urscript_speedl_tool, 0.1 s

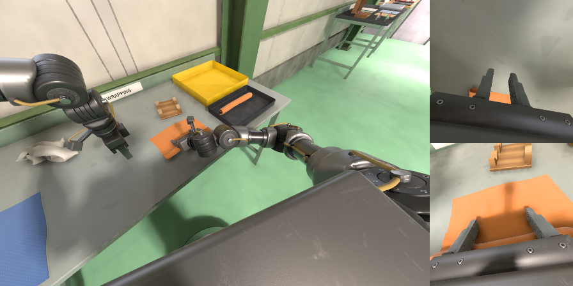R -152 507 439, -56 53 63, 75 0 66, 89. L -326 436 300, 0 100 0, -67 0 75, 29. Base. Head -22 52. Camera 523, 0 79 62, 100 0 0

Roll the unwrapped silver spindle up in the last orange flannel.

speedl(in_tool([0.025, -0.002, 0.001, 0.00, 0.00, 0.00]), a=5) # right
rq_move(48) # right
speedl(in_tool([0.000, 0.000, 0.000, 0.00, 0.00, 0.00]), a=5) # left
rq_move(188) # left
set_base([0.000, 0.000, 0.00])
set_head([0.00, 0.00])
